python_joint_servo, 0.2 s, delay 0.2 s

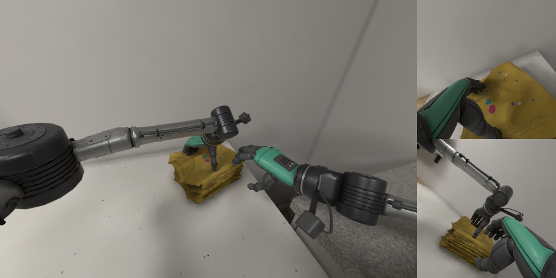R joints 79 82 -79 140 23 -23 62, 472 -110 972, 46 38 -80, 65 48 60, 55, tips 15 12 124, 21 82 125, 4 81 125, -13 82 122, -28 84 109. L joints 101 9 -93 77 54 -96 104, 606 -3 915, 4 0 -100, -80 -59 -3, 96, tips 16 8 123, 21 -106 124, 4 -106 126, -12 -107 121, -28 -104 102. Torso joints 202. Base. Head -2 22. Camera 172 -3 1271, 85 -3 -53, -3 -100 1
right.servo_j([1.373, 1.434, -1.381, 2.443, 0.404, -0.399, 1.086])
right.gripper.move(0.055)
right.move_thumb(0.015, 0.012, 0.124)
right.move_index(0.021, 0.082, 0.125)
right.move_middle(0.004, 0.081, 0.125)
right.move_ring(-0.013, 0.082, 0.122)
right.move_little(-0.028, 0.084, 0.109)
left.servo_j([1.765, 0.164, -1.623, 1.349, 0.935, -1.668, 1.809])
left.gripper.move(0.096)
left.move_thumb(0.016, 0.008, 0.123)
left.move_index(0.021, -0.106, 0.124)
left.move_middle(0.004, -0.106, 0.126)
left.move_ring(-0.012, -0.107, 0.121)
left.move_little(-0.028, -0.104, 0.102)
torso.move(0.202)
base.move(0.000, 0.000, 0.000)
head.move(-0.034, 0.385)

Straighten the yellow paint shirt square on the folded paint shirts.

right.move_index(0.021, 0.081, 0.125)
right.move_little(-0.028, 0.083, 0.109)
left.servo_j([1.762, 0.168, -1.604, 1.333, 0.961, -1.665, 1.786])
left.move_thumb(0.017, 0.008, 0.123)
left.move_index(0.021, -0.106, 0.125)
left.move_middle(0.004, -0.106, 0.125)
left.move_little(-0.028, -0.105, 0.102)
